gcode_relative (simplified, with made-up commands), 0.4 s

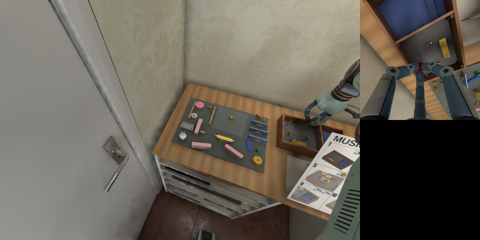R 633 -156 111, 0 1 -100, -56 83 1, 10, tips 0 -12 146, 11 7 147, -12 7 147. Base. Camera 40 235 699, 54 20 -82, 36 -93 0

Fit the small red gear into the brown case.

G91 G1 X0.5 Y-5.4 Z0.0 A-0.1 B0.0 C0.7 S0.0
M100 (thumb) 0.0 -2.1 0.1
M100 (index) 1.1 0.8 1.0
M100 (middle) -2.5 0.6 1.9
